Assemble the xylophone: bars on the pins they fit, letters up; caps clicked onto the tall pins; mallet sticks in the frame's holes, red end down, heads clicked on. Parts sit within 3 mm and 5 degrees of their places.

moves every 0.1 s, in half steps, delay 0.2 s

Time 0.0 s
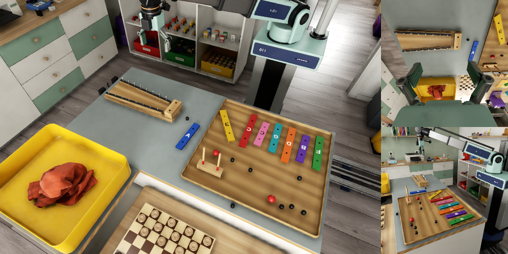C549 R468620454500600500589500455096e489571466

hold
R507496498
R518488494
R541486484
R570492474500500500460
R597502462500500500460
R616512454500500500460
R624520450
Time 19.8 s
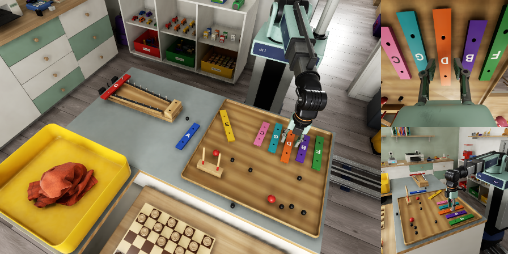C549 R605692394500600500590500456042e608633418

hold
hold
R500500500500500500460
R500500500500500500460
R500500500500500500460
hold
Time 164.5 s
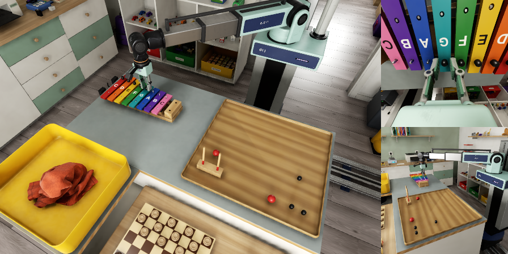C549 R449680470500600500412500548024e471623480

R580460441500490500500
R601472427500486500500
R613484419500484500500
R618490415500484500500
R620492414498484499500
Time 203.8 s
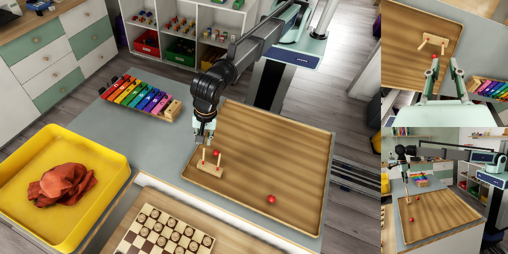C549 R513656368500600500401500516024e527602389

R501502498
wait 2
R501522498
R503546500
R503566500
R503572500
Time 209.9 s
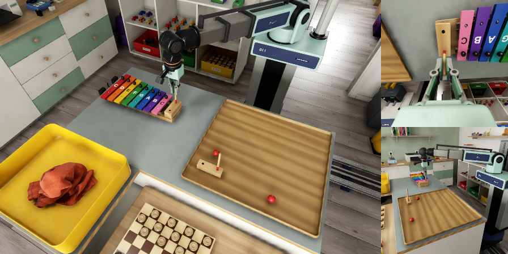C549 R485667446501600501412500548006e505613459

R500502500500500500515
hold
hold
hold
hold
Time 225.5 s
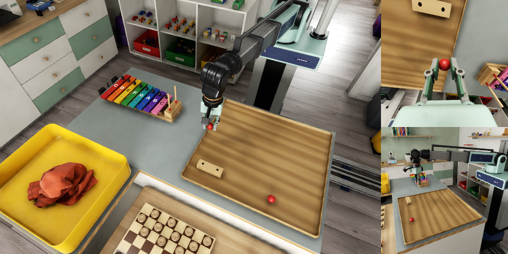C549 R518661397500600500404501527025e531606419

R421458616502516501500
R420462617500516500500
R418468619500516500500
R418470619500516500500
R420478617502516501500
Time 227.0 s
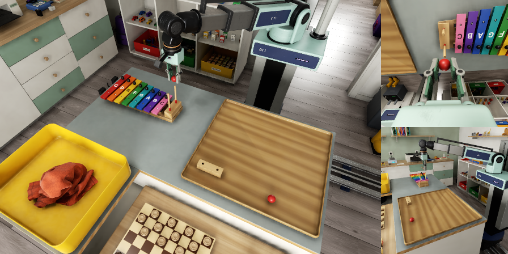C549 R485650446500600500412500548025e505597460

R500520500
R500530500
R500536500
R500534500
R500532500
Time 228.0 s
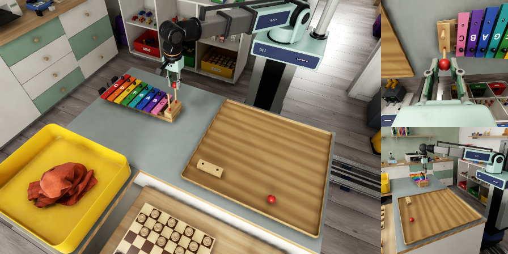C549 R485659446500600500412500548025e505605460

hold
R500506500
R500500500
hold
hold
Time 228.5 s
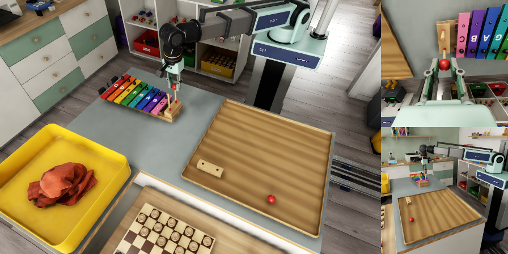C549 R485660446500600499412500548025e505606460

R500500500
hold
hold
R500500500500500500511
hold
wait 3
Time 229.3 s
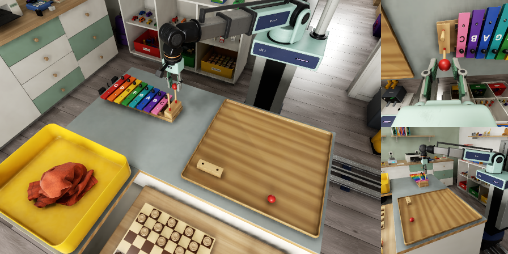C549 R485660446500600500412500548036e505606460

hold
R500484500
R502468497
R517448478500496500500
R535438456500494500505
R558446426500488500500
R576462404500486500500
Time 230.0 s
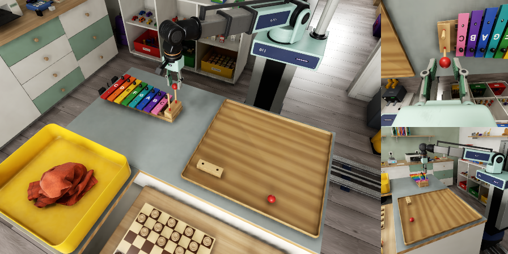C549 R487653443500600499412500547036e507600458

R588480389500484500500
R593494383501482498500
R595502381501482498500
R595508381500482500500
R595512381500482500500
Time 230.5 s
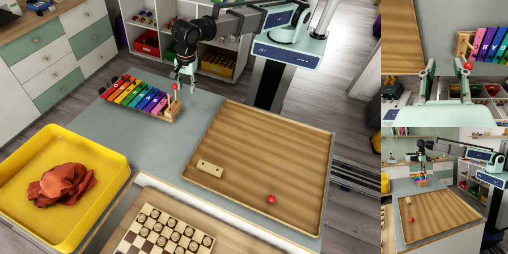C549 R502649424500600500408500538041e521596439

R593514383498482499500
R593516383498482499500
R593516383498482499500
R596518382500482500500
R595520381500482500500
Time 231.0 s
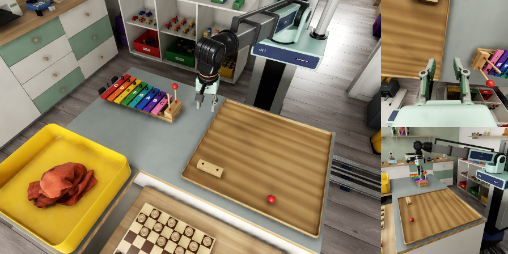C549 R522651398500600500403500525041e536599418

R593522383500482500500
R593524383498482499500
R592526384498480499500
R592528384498480499500
R592532384498482499500
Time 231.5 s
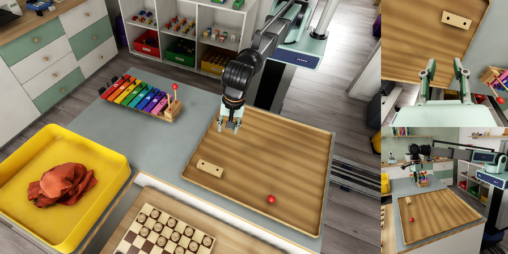C549 R540656374500600501401500513041e551602396

R592536384498482499500
R592542387500482500500
R590546387500482500500
R587558390500482500500
R582568397498482499500
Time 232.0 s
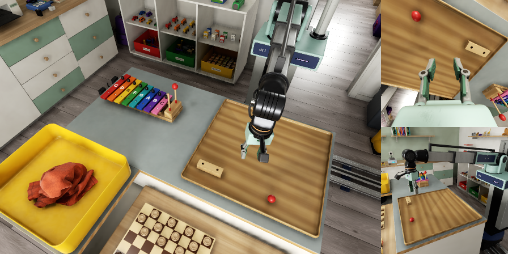C549 R559663351500600501400500500041e567608374

R571578414498482499500
R556580432498486499500
R536570457500490500500
R519554477
R507532491
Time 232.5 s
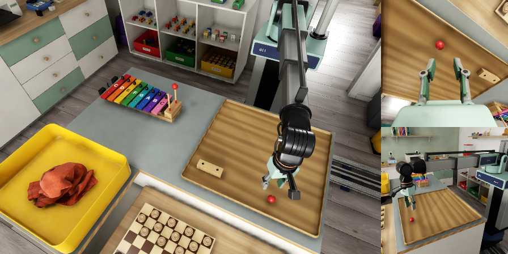C549 R571676335500600500401500489041e578621358

R502516497
hold
hold
hold
R500518500
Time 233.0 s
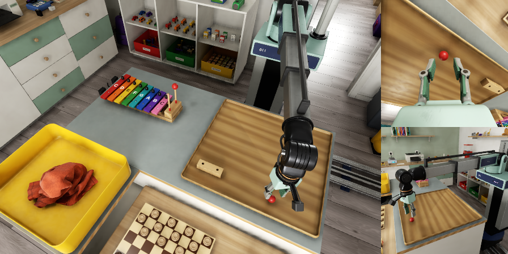C549 R573682333500600500401500488041e579625357

R502536501
R502552501
R502556501
R502548501
R502536501
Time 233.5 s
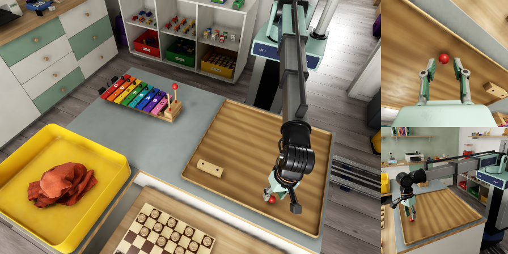C549 R573690333500600500401500488041e579631357

R500520500
hold
hold
R500502500498500499460
hold
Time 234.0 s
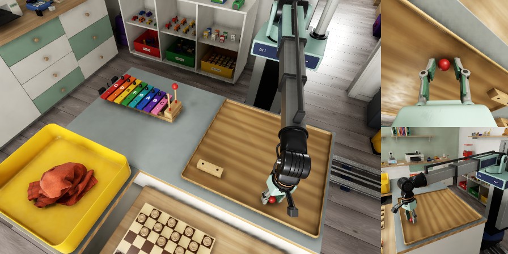C549 R573693333500600500401500488041e579635357

hold
hold
hold
hold
hold
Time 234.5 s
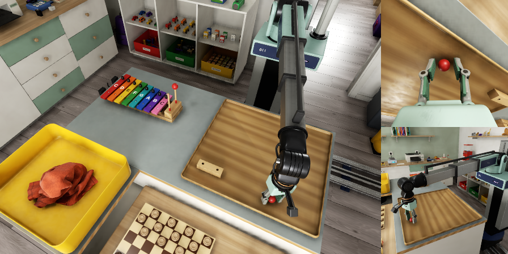C549 R573693333500600500401500488028e579635357

hold
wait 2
R500484500
R499466502
R495436506500502500500
R486412514502506501500
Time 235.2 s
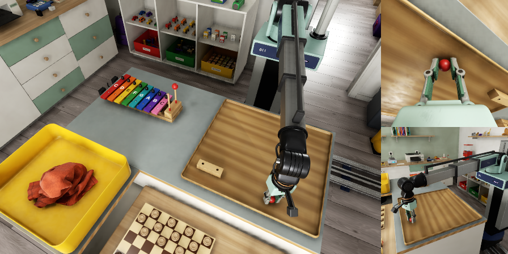C549 R573692333500600500401500488026e579633357

R470396532502510501500
R453392550500514500500
R435402569500516500500
R423414581500518500500
R413430590500518500500
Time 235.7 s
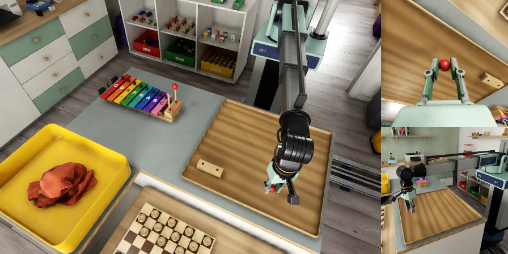C549 R568674338500600500400500493026e573616364

R410440594500518500500
R406450596500518500500
R403456599502518501500
R402462601502518501500
R402466601502518501500
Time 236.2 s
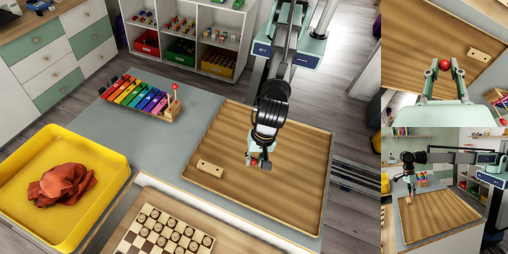C549 R549660359500600499400500507026e558606382

R404470602500518500500
R402474604500518500500
R401476602500518500500
R399478604502518501500
R399480604502518501500
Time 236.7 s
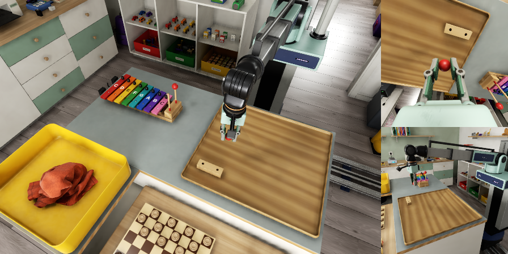C549 R531655377500600499402500518026e541601401

R399482604502518501500
R399482604500518500500
R399482604500518500500
R399484604500518500500
R399486604502518501500
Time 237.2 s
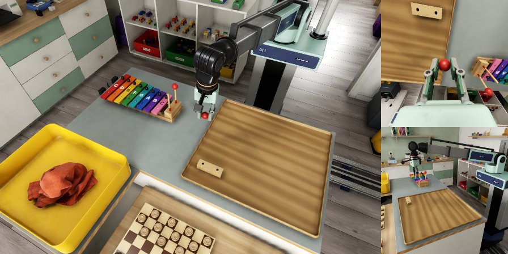C549 R511650398500600500405500530026e525597420

R399488604502518501500
R401490605502518501500
R404494602502516501500
R410498594500516500500
R426506577500512500500
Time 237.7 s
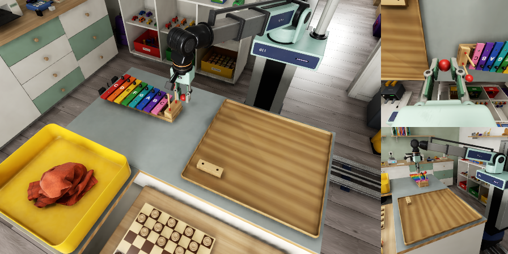C549 R491648419500600500409500542026e508595438

R444512558
R466514537502504501500
R482512519
hold
hold
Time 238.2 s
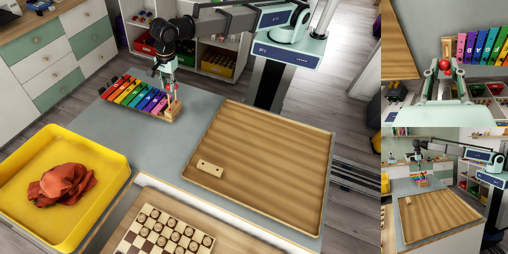C549 R479649433500600500412500548026e498597448

hold
hold
R498510499
R500520497
R500530497
R501534498
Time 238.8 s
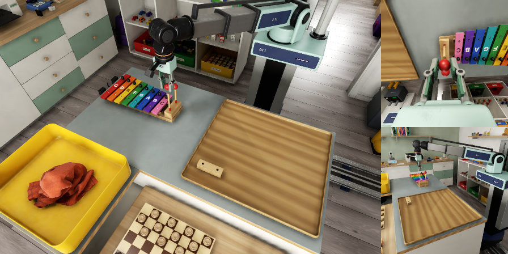C549 R478651433500600500412500548026e498598448

R500534500
R500532500
R500528500
R500526500
R500526500
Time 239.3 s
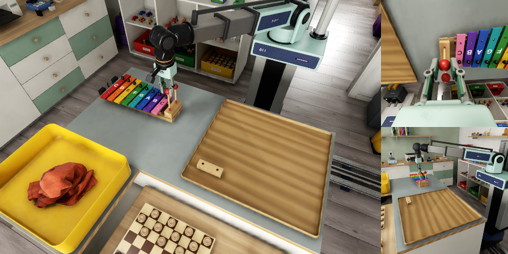C549 R479657433500600500412500548026e498604448

R500528500
R500522500
hold
R500506500
R500500500
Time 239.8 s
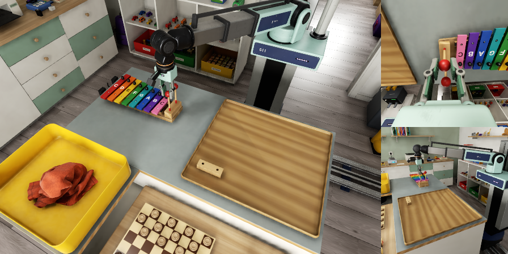C549 R479660433500600500412500548026e498606448

R500498500
hold
hold
R500500500500500500511
hold
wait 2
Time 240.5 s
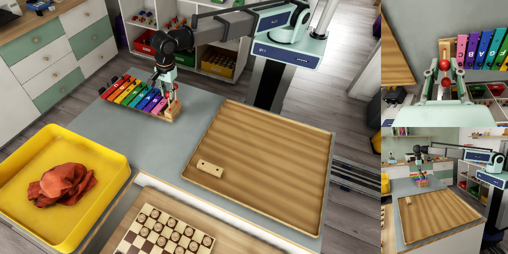C549 R479660433500600500412500548033e498606448

hold
hold
hold
R500486500
R500472500500500500540
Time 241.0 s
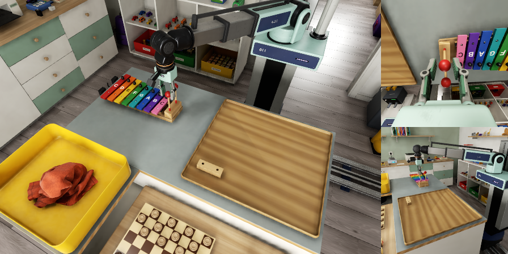C549 R479660433500600500412500548037e498606448

R500446500500500500540
R502426501500500500540
R505406504500500500540
R511394509500500500527
R522394517
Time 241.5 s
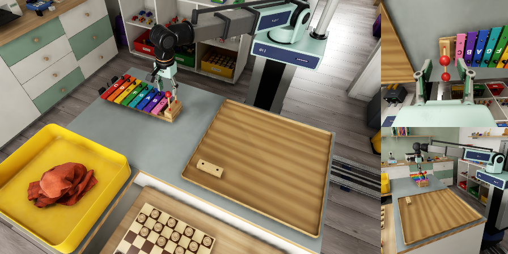C549 R479649433500600500412500548087e499597448

R533400526
R550426537
R556452542
R550480537
R537496527
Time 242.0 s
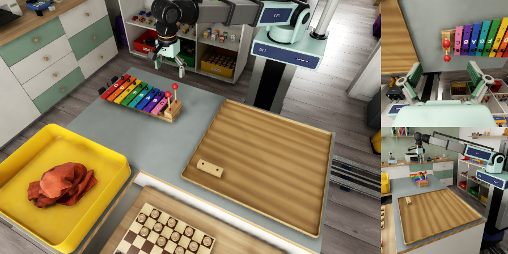C549 R485632437499600500412500548096e505581453

R520504516
hold
hold
hold
hold
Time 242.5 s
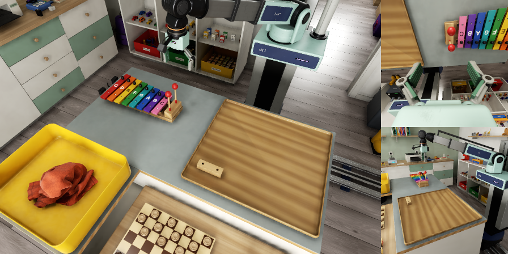C549 R491631442500600500412500548096e510581456

hold
hold
hold
hold
hold
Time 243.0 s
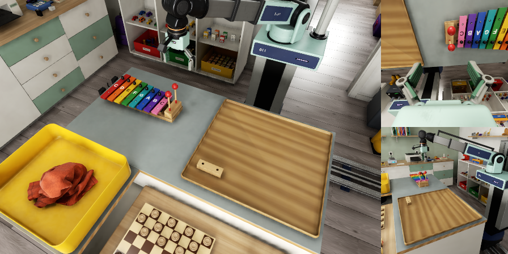C549 R491631442500600500412500548096e510581456

hold
hold
hold
hold
hold
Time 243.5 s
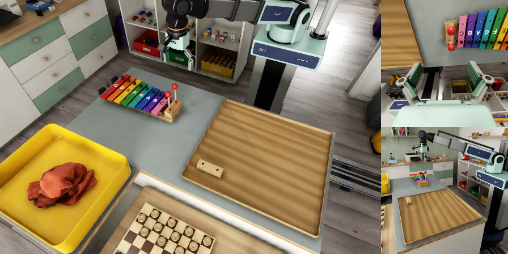C549 R491631442500600500412500548096e510581456

done
